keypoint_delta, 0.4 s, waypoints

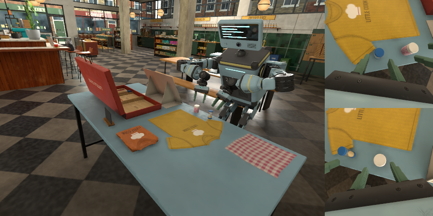R 316 498 1269, -20 88 -43, -91 0 42, 62. L 417 494 1152, -55 81 -18, -31 0 95, 53. Base. Camera 588, 2 41 91, 100 -4 0

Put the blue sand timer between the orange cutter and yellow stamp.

R487523487495499501503499497 L483521495502500498499501507 B500500500
